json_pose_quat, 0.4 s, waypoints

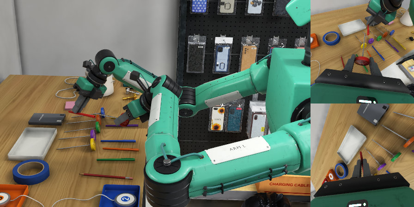R 803 -180 129, 52 12 -85, -52 -74 -42, 7. L 610 -38 170, 66 -36 -66, -54 -84 -8, 43. Camera 415 1143 750, 7 -91 -40, -100 -9 2
{"right": {"position": [0.803, -0.180, 0.129], "rotation": [0.150, -0.905, 0.325, -0.231], "gripper": 0.007}, "left": {"position": [0.610, -0.038, 0.170], "rotation": [0.080, 0.869, -0.272, 0.406], "gripper": 0.043}}

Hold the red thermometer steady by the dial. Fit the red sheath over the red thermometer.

{"right": {"position": [0.803, -0.181, 0.129], "gripper": 0.000}, "left": {"position": [0.609, -0.043, 0.166], "gripper": 0.033}}
